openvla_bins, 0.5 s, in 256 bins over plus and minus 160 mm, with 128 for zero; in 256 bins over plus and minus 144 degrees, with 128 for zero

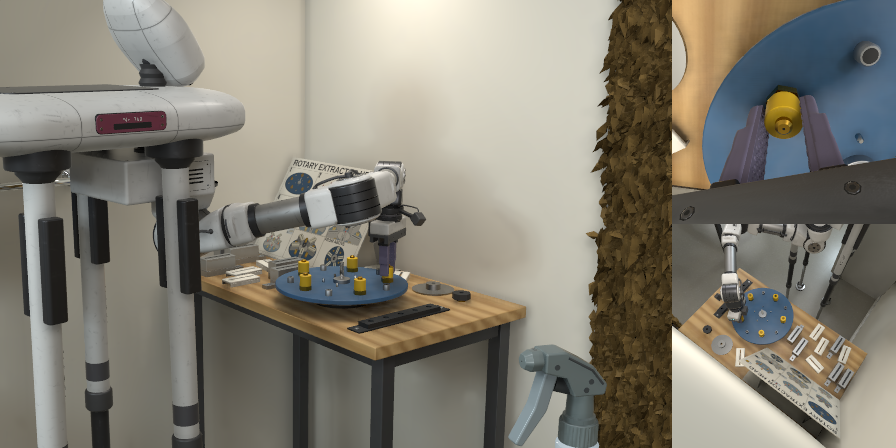R 121 107 2119, -1 98 20, -44 17 -88, 26. Base. Camera 595, 1 -98 -20

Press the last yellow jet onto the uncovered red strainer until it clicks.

128 139 130 128 128 128 0 128 128 128
